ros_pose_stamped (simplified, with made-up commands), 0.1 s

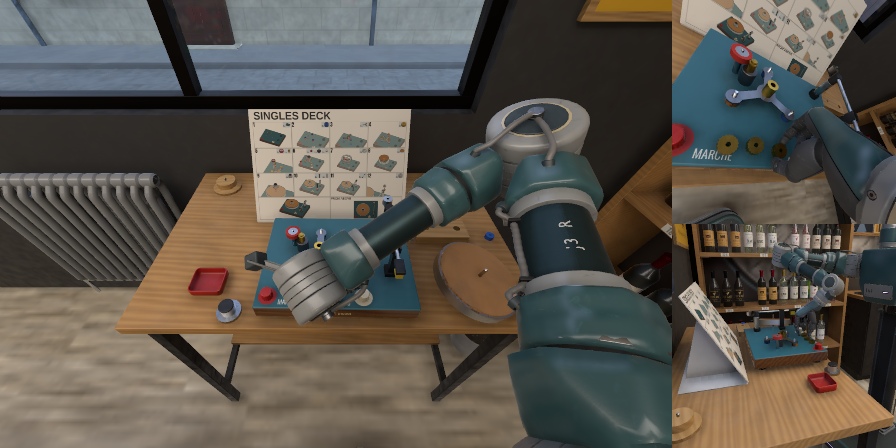R 400 -92 865, 0 -1 -100, 78 -62 0, 13, tips 16 26 124, 15 65 125, 7 45 64, -10 42 57, -22 41 52. Base. Camera 131 -24 1347, 68 -18 -71, -26 -97 0
pose: {position: {x: 0.4000, y: -0.0921, z: 0.8647}, orientation: {x: 0.900, y: 0.435, z: -0.002, w: 0.002}}
gripper: {position: 0.0133}
thumb: {thumb_x: 0.0155, thumb_y: 0.0264, thumb_z: 0.1243}
index: {index_x: 0.0154, index_y: 0.0647, index_z: 0.1251}
middle: {middle_x: 0.0067, middle_y: 0.0447, middle_z: 0.0638}
ring: {ring_x: -0.0097, ring_y: 0.0419, ring_z: 0.0575}
little: {little_x: -0.0223, little_y: 0.0409, little_z: 0.0521}
base: {forward: 0.0000, left: 0.0000, turn_left: 0.000}

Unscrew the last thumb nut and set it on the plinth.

pose: {position: {x: 0.4000, y: -0.0924, z: 0.8640}, orientation: {x: 0.900, y: 0.435, z: -0.003, w: 0.001}}
gripper: {position: 0.0184}
thumb: {thumb_x: 0.0155, thumb_y: 0.0223, thumb_z: 0.1243}
index: {index_x: 0.0154, index_y: 0.0702, index_z: 0.1251}
middle: {middle_x: 0.0066, middle_y: 0.0447, middle_z: 0.0649}
ring: {ring_x: -0.0098, ring_y: 0.0419, ring_z: 0.0585}
little: {little_x: -0.0216, little_y: 0.0410, little_z: 0.0520}
